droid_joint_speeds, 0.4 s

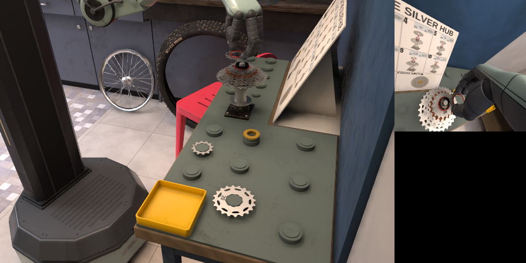R joints -16 26 100 -25 -98 33, 681 103 194, -3 -2 -100, 89 -45 -2, 34, tips 19 29 149, 30 79 149, 9 86 150, -14 51 67. Torso joints 697. Camera 1033 -659 530, -44 69 -57, 85 52 -3

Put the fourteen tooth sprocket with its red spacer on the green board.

[0.41, -0.16, 0.24, 0.55, 0.19, -0.83, 0.83, 0.000, 0.000, 0.000, 0.000, 0.000, 0.000, 0.000, 0.000, 0.000, 0.000, 0.000, 0.000, 0.000]
